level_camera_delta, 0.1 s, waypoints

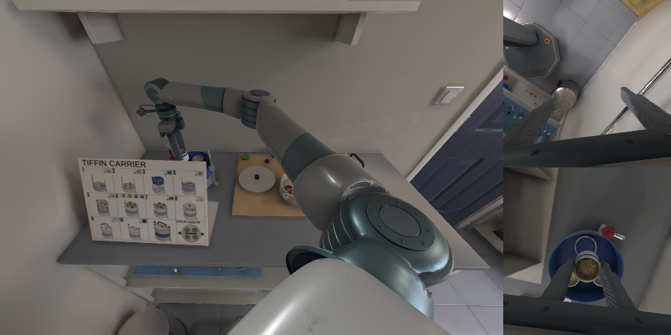R -305 439 590, 1 100 0, -5 0 100, 49. L -496 270 -370, 0 100 0, -71 0 -70, 128. Base. Head -45 41. Camera 1463, 0 66 75, 100 0 0

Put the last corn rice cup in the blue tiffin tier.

R485502494500500501498 L501500500500500500500 B500500500 E504499
